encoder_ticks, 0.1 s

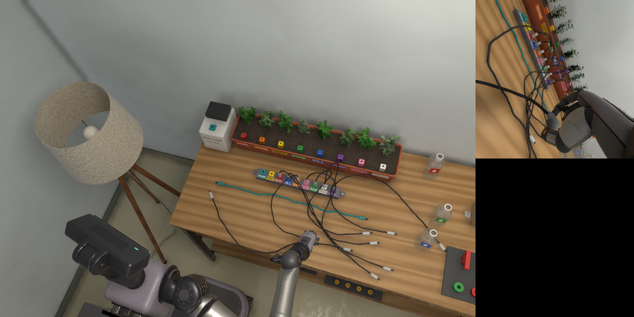R joints 107 114 60 118 47 41 -166, 395 -467 946, 13 -35 -93, 99 5 12, 2, tips 16 28 91, 16 48 92, 6 38 53, -8 37 47. Torso joints 820. Base. Camera 11 -541 2460, 37 28 -89, 34 -93 -15
3271,3344,2735,3388,2580,2512,159,2,16,28,91,16,48,92,6,38,53,-8,37,47,820,0,0,2048

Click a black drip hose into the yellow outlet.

3202,3275,2680,3242,2580,2384,175,0,17,41,84,18,36,84,6,37,53,-8,37,47,821,0,0,2048
